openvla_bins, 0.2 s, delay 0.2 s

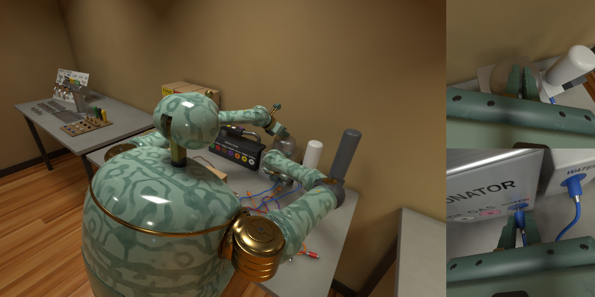R 277 152 1077, 32 49 81, 79 32 -51, 17. L 309 -73 1079, 74 33 58, 39 49 -78, 7. Base. Camera 732, 4 -86 -51

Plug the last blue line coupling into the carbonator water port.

131 126 131 128 128 128 1 128 128 128 128 128 128 20 128 128 128
